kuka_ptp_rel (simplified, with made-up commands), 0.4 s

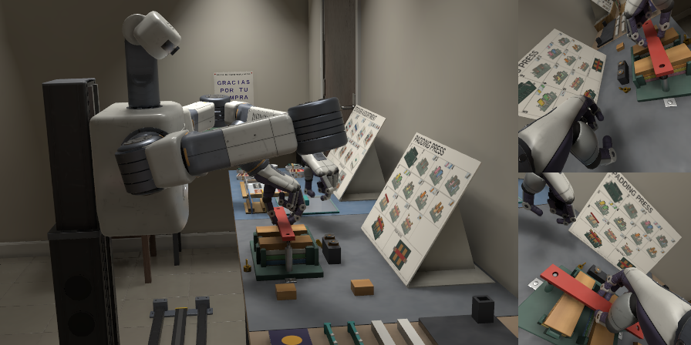R joints 103 15 -98 137 64 -98 122, 359 -1 905, 1 0 -100, 100 -1 1, 22, tips 15 26 124, 24 63 126, 6 63 125, -10 42 56, -22 42 51. L joints 98 70 -101 117 101 -50 -17, 476 217 888, -1 -1 -100, -50 86 0, 17, tips 17 -24 106, 17 -70 108, 6 -43 75, -10 -41 66, -21 -39 60. Torso joints 590. Base. Camera 213 -1449 1328, 6 98 -21, 100 -7 -3

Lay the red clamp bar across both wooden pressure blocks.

R: PTP_REL {A1 -1.48, A2 -0.94, A3 -2.41, A4 -0.03, A5 -2.90, A6 -0.26, A7 1.14}
R: GRIP(7.3)
L: PTP_REL {A1 0.02, A2 -0.01, A3 0.00, A4 0.04, A5 -0.04, A6 0.00, A7 0.06}
L: GRIP(17.0)
